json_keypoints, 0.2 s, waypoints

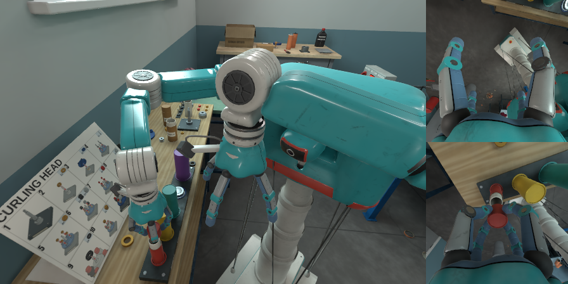R 500 -204 165, -1 0 -100, -88 47 1, 27, tips 0 -19 123, 21 0 123, 0 21 123, -20 0 123. L 418 -23 356, 0 0 -100, -1 -100 0, 126, tips 0 73 123, 73 0 123, 0 -73 123, -73 0 123. Base. Camera 661 117 663, -64 -52 -57, -64 77 2
{"right": {"points": [501.3, -203.2, 284.6, 520.9, -214.9, 164.5, 479.4, -192.6, 164.8], "thumb": [0.0, -19.3, 123.4], "index": [21.1, 0.0, 122.8], "middle": [0.0, 21.3, 123.4], "ring": [-20.1, 0.0, 123.3]}, "left": {"points": [417.9, -23.4, 476.2, 417.4, -96.3, 356.1, 418.1, 49.8, 356.3], "thumb": [0.0, 72.7, 123.1], "index": [72.8, 0.0, 123.1], "middle": [0.0, -72.8, 123.1], "ring": [-72.8, 0.0, 123.1]}, "base": [0.0, 0.0, 0.000]}

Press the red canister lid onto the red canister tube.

{"right": {"points": [501.3, -202.4, 279.1, 515.0, -210.4, 159.0, 486.6, -195.3, 159.1], "thumb": [0.0, -3.2, 115.1], "index": [-0.2, 0.0, 111.6], "middle": [0.0, -2.0, 111.0], "ring": [2.3, 0.0, 110.9]}, "base": [0.1, 0.0, 0.000]}
